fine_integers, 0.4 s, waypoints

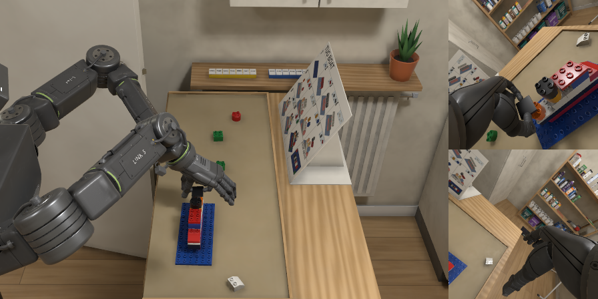R 537 -10 331, 0 0 -100, 100 0 0, 81, tips 13 -10 103, 18 89 104, 3 90 105, -11 90 102, -24 88 86. L 503 238 102, 0 0 -100, -100 3 0, 17, tips 14 -18 91, 14 -57 92, 5 -38 52, -8 -35 47, -18 -35 43. Base. Camera 563 -879 1172, 1 77 -64, 100 0 1
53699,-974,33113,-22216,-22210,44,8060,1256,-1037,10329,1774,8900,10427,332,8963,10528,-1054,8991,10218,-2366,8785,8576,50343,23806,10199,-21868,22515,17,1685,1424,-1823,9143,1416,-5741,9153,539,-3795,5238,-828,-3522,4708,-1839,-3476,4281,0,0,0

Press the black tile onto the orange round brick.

53690,-938,33115,-22210,-22207,45,8060,1252,-1034,10329,1776,8898,10428,330,8961,10529,-1056,8989,10218,-2367,8783,8577,50228,23435,9726,-21900,22520,11,147,1439,-2755,8736,1647,-4642,8708,538,-3746,5307,-836,-3498,4763,-1790,-3399,4339,-6,-12,0
